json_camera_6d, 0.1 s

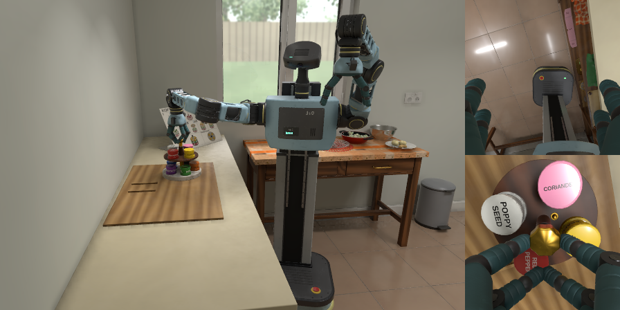R -265 -69 1621, 1 96 30, 97 6 -24, 24, tips 19 -17 131, 19 23 131, -19 6 127, -19 -4 127. L 354 -169 1046, 1 95 30, -99 -4 16, 112, tips 19 66 131, 19 -66 131, -19 -66 131, -19 66 131. Base. Camera 605, 0 -95 -30
{"right": {"position": [-0.265, -0.069, 1.621], "rotation": [0.252, -0.289, 0.924, 0.968, 0.062, -0.244], "gripper": 0.024, "thumb": [0.019, -0.017, 0.131], "index": [0.019, 0.023, 0.131], "middle": [-0.019, 0.006, 0.127], "ring": [-0.019, -0.004, 0.127]}, "left": {"position": [0.354, -0.169, 1.046], "rotation": [-0.161, 0.295, -0.942, -0.987, -0.043, 0.155], "gripper": 0.112, "thumb": [0.019, 0.066, 0.131], "index": [0.019, -0.066, 0.131], "middle": [-0.019, -0.066, 0.131], "ring": [-0.019, 0.066, 0.131]}, "base": [0.000, 0.000, 0.000]}

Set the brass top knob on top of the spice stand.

{"right": {"position": [-0.277, -0.071, 1.629], "rotation": [0.767, -0.193, 0.612, 0.642, 0.220, -0.735], "gripper": 0.009, "thumb": [0.019, 0.006, 0.120], "index": [0.019, -0.015, 0.111], "middle": [-0.019, -0.015, 0.114], "ring": [-0.019, 0.015, 0.114]}, "left": {"position": [0.353, -0.169, 1.046], "rotation": [-0.161, 0.296, -0.942, -0.987, -0.042, 0.155], "gripper": 0.112, "thumb": [0.019, 0.066, 0.131], "index": [0.019, -0.066, 0.131], "middle": [-0.019, -0.066, 0.131], "ring": [-0.019, 0.066, 0.131]}, "base": [0.000, 0.000, 0.000]}
